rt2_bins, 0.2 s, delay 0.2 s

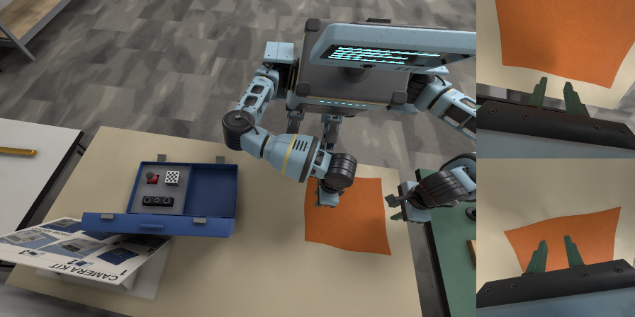R 513 -49 79, 1 0 -100, -100 0 -1, 32. L 518 195 75, -1 0 -100, -100 0 1, 32. Base. Camera 813 -250 823, -48 -11 -87, -17 99 -3

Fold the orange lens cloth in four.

0 125 124 111 128 128 128 181 123 125 110 128 128 128 182 128 128 128
